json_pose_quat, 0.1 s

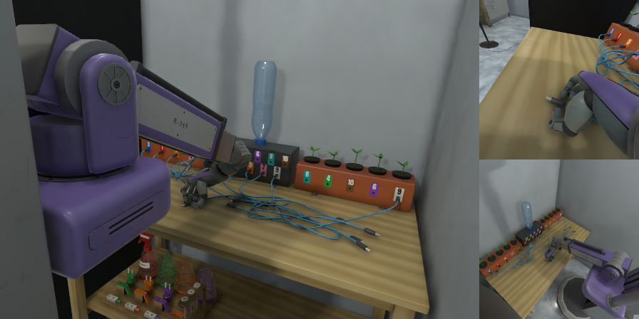R 490 68 -2, -42 14 -90, 40 91 -4, 8, tips 17 28 104, 18 67 105, 7 36 87, -9 31 78, -18 32 70. Base. Camera -304 -407 444, 89 35 -30, 38 -92 5
{"arm": {"position": [0.490, 0.068, -0.002], "rotation": [0.225, -0.205, -0.952, -0.027], "gripper": 0.008, "thumb": [0.017, 0.028, 0.104], "index": [0.018, 0.067, 0.105], "middle": [0.007, 0.036, 0.087], "ring": [-0.009, 0.031, 0.078], "little": [-0.018, 0.032, 0.070]}, "base": [0.000, 0.000, 0.000]}

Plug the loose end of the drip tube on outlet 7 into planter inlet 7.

{"arm": {"position": [0.490, 0.069, -0.008], "rotation": [0.226, -0.204, -0.952, -0.026], "middle": [0.007, 0.037, 0.087], "ring": [-0.009, 0.031, 0.077], "little": [-0.018, 0.033, 0.071]}}
